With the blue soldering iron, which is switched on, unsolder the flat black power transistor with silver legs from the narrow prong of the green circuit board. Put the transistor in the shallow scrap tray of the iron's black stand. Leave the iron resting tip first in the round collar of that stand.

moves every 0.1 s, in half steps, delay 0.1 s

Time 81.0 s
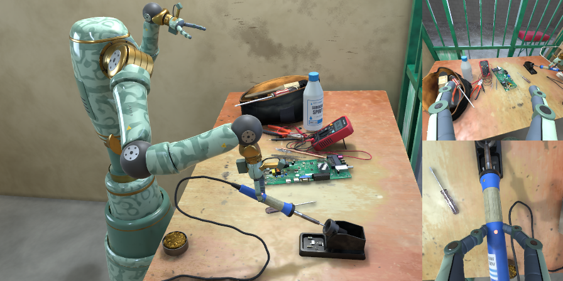C530 R517648433514599495478498403012t500491595i500514596e450619437 L482587573583537458455498411083t500550596i500451597e422624615

R511502498
R511504498t500527480i500460456
R511506498
R513506497
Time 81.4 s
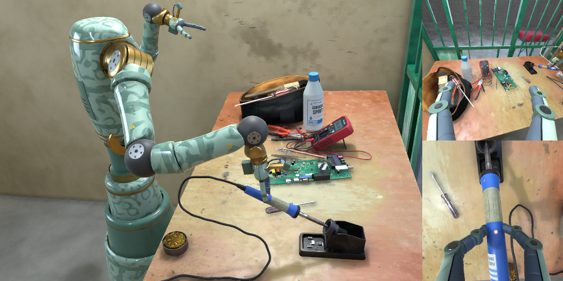C530 R521650432514599495478498403012t500491595i500514596e453618437 L482587573583537458455498411083t500550596i500451597e422624615

R513506497
R511504498
R509504498
R507502499
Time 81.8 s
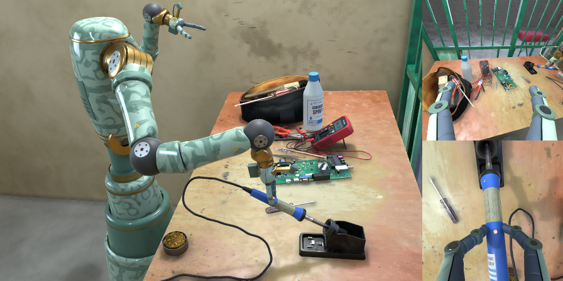C530 R524651431514599495478498403012t500491595i500514596e456617438 L482587573583537458455498411083t500550596i500451597e422624615

R506502500
R503500500
hold
hold
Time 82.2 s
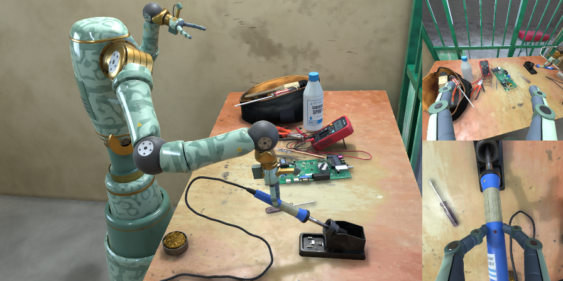C530 R526652431514599495478498403012t500491595i500514596e457617438 L482587573583537458455498411083t500550596i500451597e422624615

R504504499
R513510497
R517510498
R517508498
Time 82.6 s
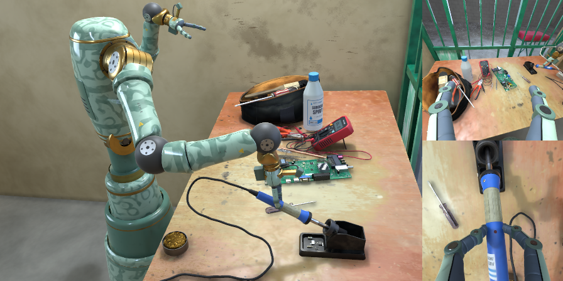C530 R528654431514599495478498403012t500491595i500514596e459617438 L482587573583537458455498411083t500550596i500451597e422624615

R519510497
R517510496
R516508497
R513508497
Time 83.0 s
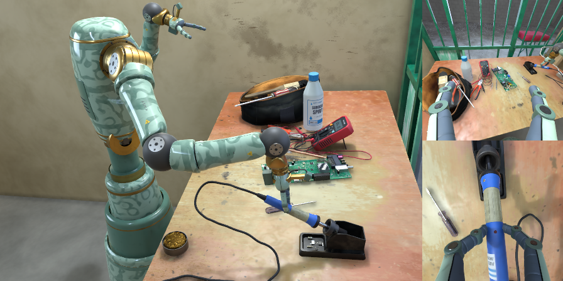C530 R532656430514599495478498403012t500491595i500514596e464616439 L482587573583537458455498411083t500550596i500451597e422624615

R511506498
R509504498
R506502498
R503502500
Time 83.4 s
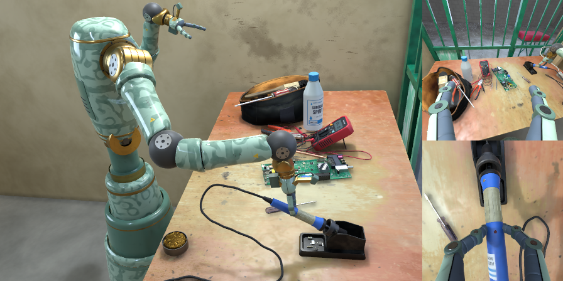C530 R535658429514599495478498403012t500491595i500514596e466615440 L482587573583537458455498411083t500550596i500451597e422624615

R501500502
hold
R497496500
hold
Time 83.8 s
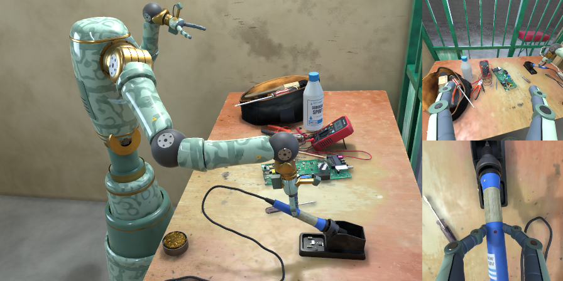C530 R536659429514599495478498403012t500491595i500514596e467615440 L482587573583537458455498411083t500550596i500451597e422624615

hold
Rt500522486i500464469
Rt500508496i500484493
Rt500499500i500501500
Rt500498500i500503500
Rt500496500i500505500
